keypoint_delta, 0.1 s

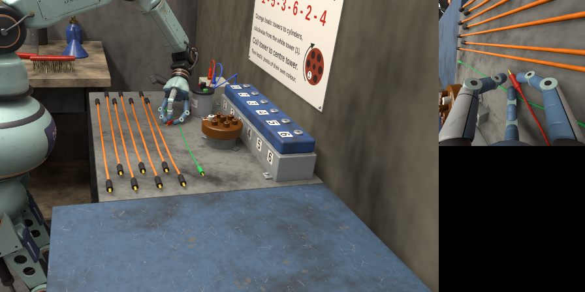R -116 534 1325, -11 67 -73, 10 74 67, 20, tips 0 -19 146, 17 8 146, -15 8 146. Base. Camera 552, 4 42 91, 100 -8 0

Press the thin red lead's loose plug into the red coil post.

R500505501500498498501504504t500503500i498503501m499502502
